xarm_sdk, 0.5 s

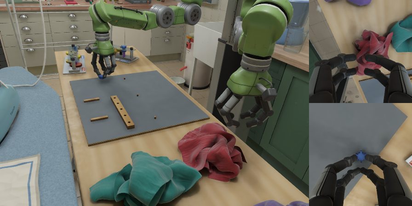R 579 -80 43, 0 1 -100, 53 -85 -1, 17, tips 18 -15 146, 18 18 146, -18 6 146, -18 -6 146. L 378 535 124, 0 0 -100, 95 -32 0, 17, tips 18 16 131, 18 -16 131, -18 -16 130, -18 16 130. Base. Camera 787 893 454, -37 -79 -49, -91 40 4
right.set_servo_cartesian([578.6, -80.2, 43.2, -179.6, 0.1, 32.0])
right.set_gripper_position(114)
right.move_thumb(18.4, -14.5, 146.3)
right.move_index(18.4, 18.3, 146.4)
right.move_middle(-18.4, 5.8, 145.8)
right.move_ring(-18.4, -6.3, 145.5)
left.set_servo_cartesian([378.1, 535.2, 124.3, 179.9, -0.2, 71.4])
left.set_gripper_position(112)
left.move_thumb(18.4, 16.1, 130.8)
left.move_index(18.4, -16.5, 130.8)
left.move_middle(-18.4, -16.2, 130.1)
left.move_ring(-18.4, 16.2, 130.3)
base.move(0.0, 0.0, 0.0)

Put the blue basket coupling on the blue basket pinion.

right.set_servo_cartesian([588.5, -148.7, 80.4, -174.6, 0.0, 19.0])
right.set_gripper_position(15)
right.move_thumb(18.4, -8.4, 143.9)
right.move_index(18.4, 9.3, 143.6)
right.move_middle(-18.4, -2.0, 142.1)
right.move_ring(-18.4, 0.0, 142.6)
left.set_servo_cartesian([378.1, 534.9, 124.3, 179.9, -0.2, 71.4])
left.set_gripper_position(113)
left.move_thumb(18.4, 16.1, 130.9)
left.move_index(18.4, -16.4, 130.9)
left.move_middle(-18.4, -16.3, 130.0)
left.move_ring(-18.4, 16.0, 130.2)
